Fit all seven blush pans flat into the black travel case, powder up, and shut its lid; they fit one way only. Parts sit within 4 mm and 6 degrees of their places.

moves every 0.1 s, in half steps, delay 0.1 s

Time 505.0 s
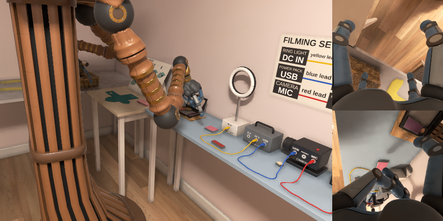C521 R552627588540592505590460518000t500533617i594500679m500494652r406500679e506603489 L338627702500600500545500411196t500610679i610500679m500390679r390500679e433565661

R549498405496528494500t500501503e487512464
R551498405496528494500t500500502e490510467
R551500403496526494500e489510471
R551500403495526496500
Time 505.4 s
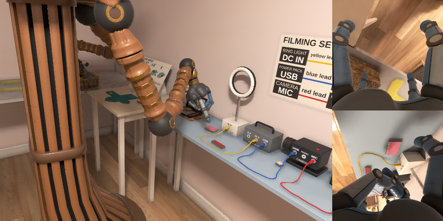C521 R561627569543590497590457502000t500533617i595500679m500494652r406500679e501607481 L338627702500600500545500411196t500610679i610500679m500390679r390500679e433565661

R551500405495528496500t500501502
R553500406496528494500m500492493
R555502405496526494500
R556502407495526496500
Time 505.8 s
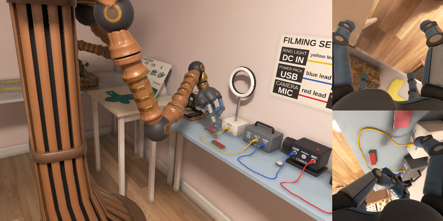C521 R574627546544589485587454484000t500532617i595500679m500493652r406500679e497609475 L338627702500600500545500411196t500610679i610500679m500390679r390500679e433565661

R555502406493526496500e511498480
R556502407493526496500
R556502407495526496500
R558502410495526496500
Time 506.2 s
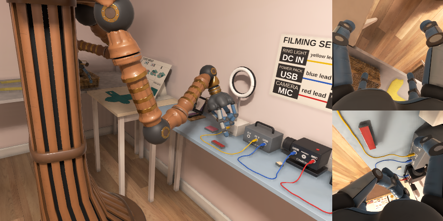C521 R586627525542587473581451469000t500532617i595500679m500493652r406500679e497610470 L338627702500600500545500411196t500610679i610500679m500390679r390500679e433565661

R557504412495526496500
R559506412495526496500
R562506411495526496500e534486482
R563510413497524497500e537484479
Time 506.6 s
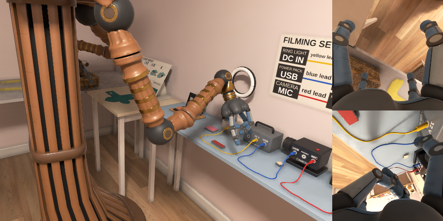C521 R598628505537585462573448455000t500532617i595500679m500493652r406500679e501608467 L338627702500600500545500411196t500610679i610500679m500390679r390500679e433565661

R562514415497522497500
R559520425
R553524436
R541528453
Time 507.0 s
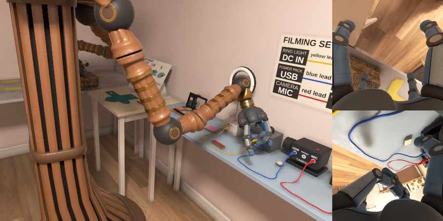C521 R610631489532583455565446446000t500533617i595500679m500493652r406500679e508605463 L338627702500600500545500411196t500610679i610500679m500390679r390500679e433565661

R531530470
R519528487
R510524495
R504514499
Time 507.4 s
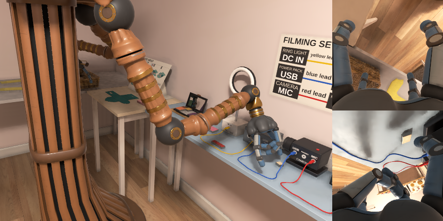C521 R619638480532583455565446446000t500533617i595500679m500493652r406500679e509605461 L338627702500600500545500411196t500610679i610500679m500390679r390500679e433565661

R500504500500500500500
hold
hold
R513510492501500498500
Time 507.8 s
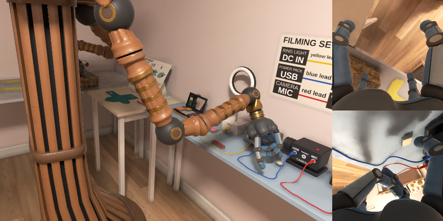C521 R620640480532583454565446446000t500533617i595500679m500493652r406500679e509604461 L338627702500600500545500411196t500610679i610500679m500390679r390500679e433565661

R524522485
R523524480
R517518480
R506512487
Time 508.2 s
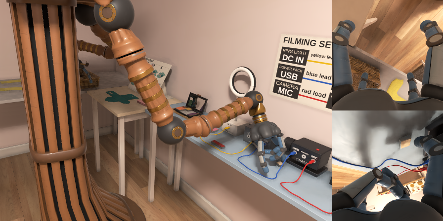C521 R624644477532583454564445446000t500533617i595500679m500493652r406500679e511604461 L338627702500600500545500411196t500610679i610500679m500390679r390500679e433565661

R500506494
R493502496
R485500495
R479500493
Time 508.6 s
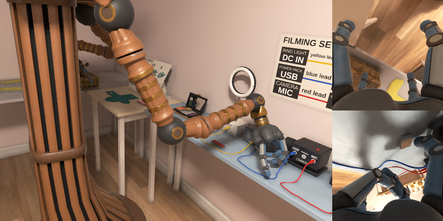C521 R625646476532583454564445446000t500533617i595500679m500493652r406500679e510604460 L338627702500600500545500411196t500610679i610500679m500390679r390500679e433565661

R476498490e482508492
R474498489
R476500490
R478500490
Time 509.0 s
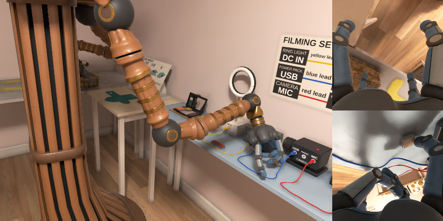C521 R620646475533583455564445446000t500533617i595500679m500493652r406500679e506606459 L338627702500600500545500411196t500610679i610500679m500390679r390500679e433565661

R481500494500500500500
R492496497
R503492499
R503480499
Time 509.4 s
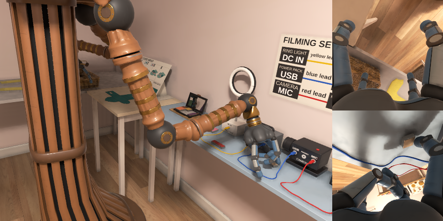C521 R616645474533583455564445446000t500533617i595500679m500493652r406500679e502608459 L338628702500600500545500411196t500610679i610500679m500390679r390500679e433565661

R501468498
R499456497
R499454497
R499472497
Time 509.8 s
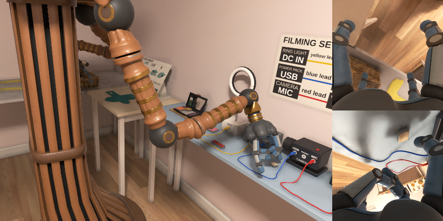C521 R617639474533583455564445446000t500533617i595500679m500493652r406500679e504607459 L338627702500600500545500411196t500610679i610500679m500390679r390500679e433565661

R501492498
R501500498
hold
hold
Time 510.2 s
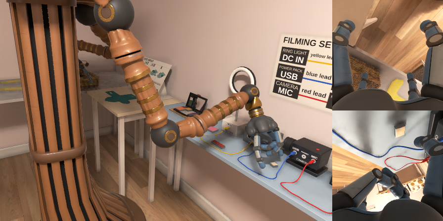C521 R617635474533583455564445446000t500533617i595500679m500493652r406500679e505606459 L338627702500600500545500411196t500610679i610500679m500390679r390500679e433565661

hold
hold
R499500497
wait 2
Ri489500501r510500501
Ri484500502r516500502
Ri491500503r510500503
Ri493500503r508500503
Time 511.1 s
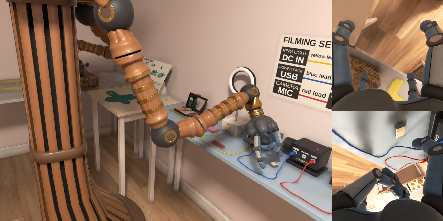C521 R617636474533583455564445446000t500533617i587500680m500493652r413500680e505606459 L338627702500600500545500411196t500610679i610500679m500390679r390500679e433565661

Ri494500503r508500503
Ri491500502r510500502
Ri490500502r511500502
Rt500501503i489500502r512500501
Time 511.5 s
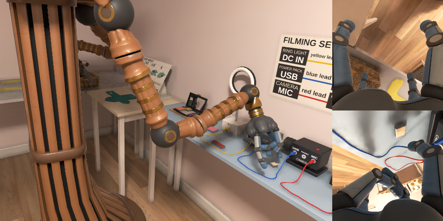C521 R617636474533583455564445446000t500533617i578500683m500493652r424500683e505606459 L338627702500600500545500411196t500610679i610500679m500390679r390500679e433565661

Rt500501504i489500501m500492493r512500501
Rt500502505i488500501r512500501
Ri488500500r511500500
Ri489500500r512500500
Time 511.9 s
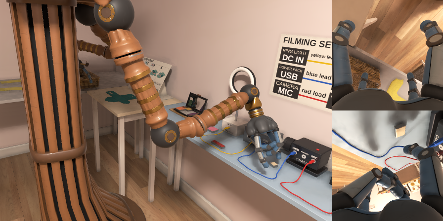C521 R617636474533583455564445446000t500533617i566500685m500493652r437500685e505606459 L338627702500600500545500411196t500610679i610500679m500390679r390500679e433565661

R498498499i489500500r512500499
R503490503502492501500i489500500r511500500
R508482509504484501500i489500500r511500499
R511484512506476502500t500500506i489500499r511500499
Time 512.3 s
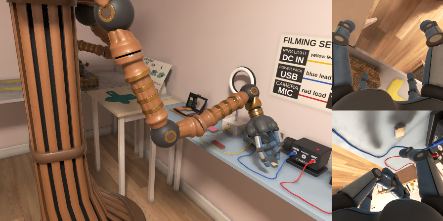C521 R617635474534583456566446448000t500534616i553500685m500494652r450500685e505606459 L338627702500600500545500411196t500610679i610500679m500390679r390500679e433565661

R512490515508468503500i488500498r512500498
R514494515509464505500i488500498r511500498
R514498515509464505500i489500498r511500498e501498484
R516498516507466504500i489500498r511500498
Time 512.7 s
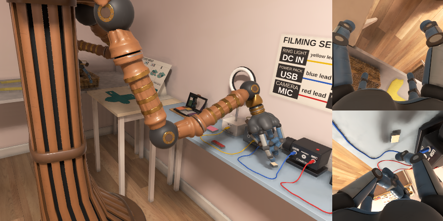C521 R620632478540586468577450461000t500534617i539500683m500494652r463500683e504607457 L338627702500600500545500411196t500610679i610500679m500390679r390500679e433565661

R515500513507466504500t500501503i489500498r511500497
R514502515508464507500t500500502i489500497r511500497
R514504515508464507500i490500497
R514506515506464506500t500501503
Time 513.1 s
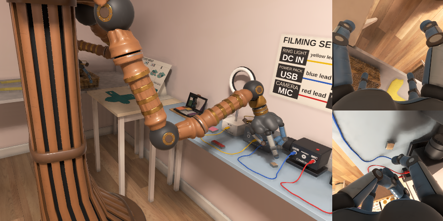C521 R624633483542589484587455481000t500533617i526500681m500494652r476500680e505606454 L338627702500600500545500411196t500610679i610500679m500390679r390500679e433565661

R515508513506464508500
R511514510506464508500t500502505m500492493
R508520507506466508500
R505522504504466508500
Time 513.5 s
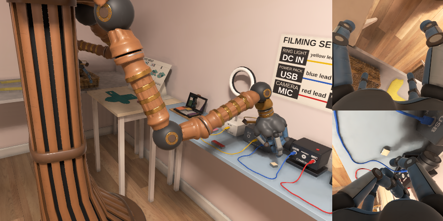C521 R627635487539592498592461504000t500533617i520500679m500493652r480500679e507605452 L338627702500600500545500411196t500610679i610500679m500390679r390500679e433565661

R504522499504466508500
R503524499503478505500t500500502m500492493
R501524498501490503500
R498516499
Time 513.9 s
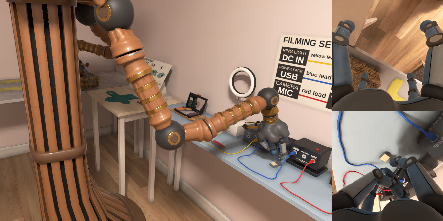C521 R628641488534594509591465524000t500533617i520500679m500494652r480500679e510603449 L338627702500600500545500411196t500610679i610500679m500390679r390500679e433565661

Rt500501503m500492493
Rm500492493
Rt500502504
Rt500501503m500496497
R501508496t500501504
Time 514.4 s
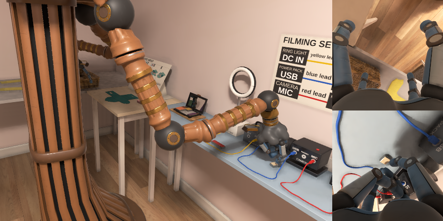C521 R628643488533594509590466526000t500533616i520500679m500493651r480500679e509604449 L338627702500600500545500411196t500610679i610500679m500390679r390500679e433565661

R501514496m500496497
R499514497t500500501m500496496
R499512497t500499500m500496496
R501510498
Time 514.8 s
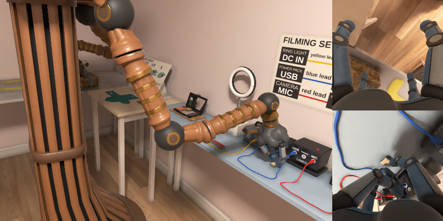C521 R628645488533594509590466526000t500533617i520500679m500495653r480500679e509604450 L338627702500600500545500411196t500610679i610500679m500390679r390500679e433565661

R501508498t500500501
Rt500501502m500496497
hold
Rt500501503
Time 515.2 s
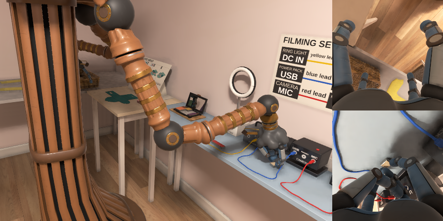C521 R628647488533594509590466526000t500533616i520500679m500493651r480500679e508604450 L338627702500600500545500411196t500610679i610500679m500390679r390500679e433565661

Rt500501504
Rt500501505i497500500r503500500
hold
Rt500500501i497500500m500496497
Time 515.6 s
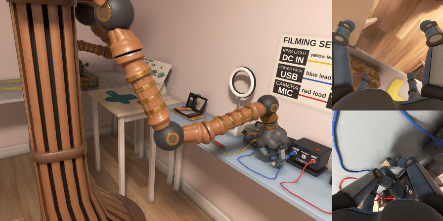C521 R628647488533594509590466526000t500533617i519500679m500494652r481500679e508604450 L338627702500600500545500411196t500610679i610500679m500390679r390500679e433565661

Rt500499500i497500500m500496497r503500500
Ri497500500r503500500
Rt500500501i497500500
Rt500501502i497500500m500496497r503500500
Ri497500500r503500500
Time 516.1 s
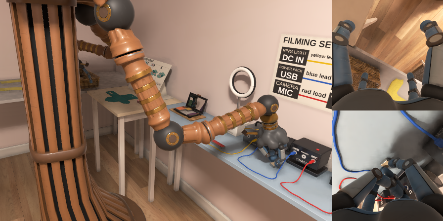C521 R628647488533594509590466526000t500532616i515500679m500494652r485500679e508604450 L338627702500600500545500411196t500610679i610500679m500390679r390500679e433565661

Rt500501504i497500500
Rt500501504r503500499
Rt500501505r504501499
Ri496499499
Rt500500501i495499498m500496497r505501498
